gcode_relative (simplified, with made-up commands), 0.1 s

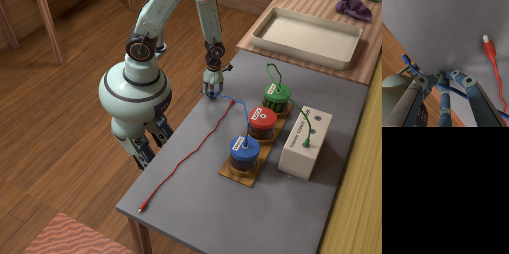R 247 119 17, 0 0 -100, 53 -85 0, 0, tips 0 -7 148, 7 5 148, -8 5 147. Base. Camera 775 -1044 1106, -34 61 -71, 88 48 0

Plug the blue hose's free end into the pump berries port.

G91 G1 X0.0 Y0.0 Z0.0 A0.0 B0.0 C0.0 S0.0
M100 (thumb) 0.0 1.5 -0.8
M100 (index) -2.0 -1.1 -1.2
M100 (middle) 1.8 -1.2 -1.3
